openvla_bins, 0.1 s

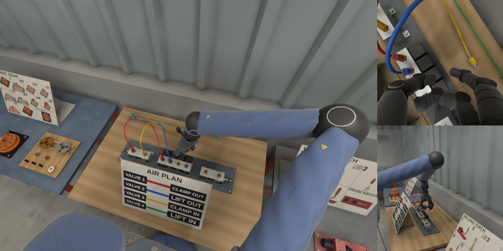R -25 132 1052, -16 40 90, 79 -49 36, 1, tips 0 -20 169, 15 31 178, -15 -25 119. Base. Camera 1063, -1 -55 -84

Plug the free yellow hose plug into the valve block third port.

131 122 132 121 144 122 1 128 128 128 128 128 128 128 128 128 128 128 128
